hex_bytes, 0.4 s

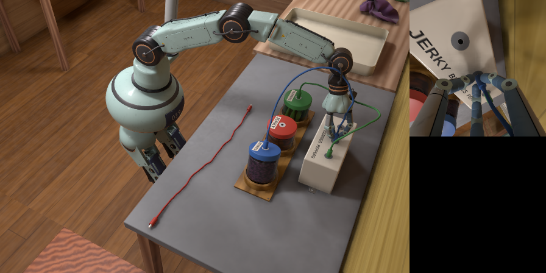R 444 953 946, 8 94 -34, 16 -35 -92, 13, tips 0 -15 147, 14 7 147, -12 4 146. Base. Camera 1106, 0 71 70, 100 0 0

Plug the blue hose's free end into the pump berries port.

8058A473F99C9BE84FD688007B98058C785683D731852842800800800
